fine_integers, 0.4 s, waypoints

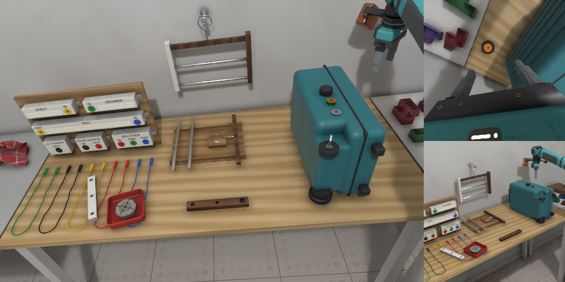R 780 -405 1063, 0 1 -100, -33 94 1, 88. Camera 160 393 1570, 72 -22 -66, -39 -91 -12
78005,-40457,106286,5299,-30965,-138,8800

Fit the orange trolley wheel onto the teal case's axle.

77857,-41275,105561,5431,-30925,-93,8800
